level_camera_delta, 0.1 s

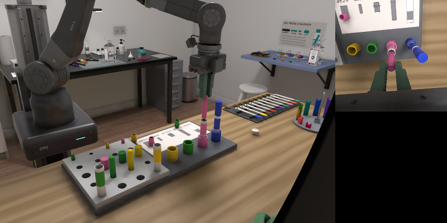R 121 260 771, -1 100 0, 79 0 62, 14. Camera 464, 0 39 92, 100 -1 0

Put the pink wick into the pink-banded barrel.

R501505500500500500498
